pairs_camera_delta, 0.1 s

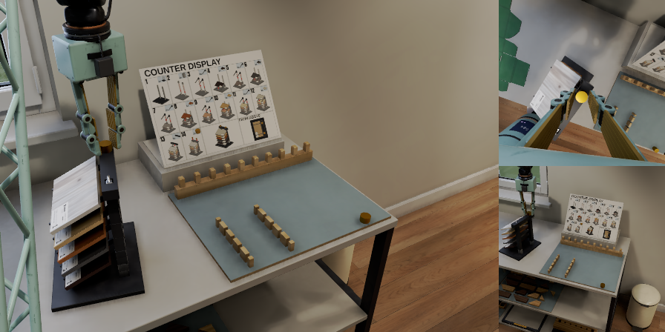R -328 -58 1042, -2 85 52, 72 -34 60, 37. Base. Camera 809, 2 -85 -53

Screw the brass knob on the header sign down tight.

position x=+0 y=+1 z=+0 rotation rx=+0.2 ry=-5.8 rz=-3.5 | base forward=+0 left=+0 turn_left=+0.0
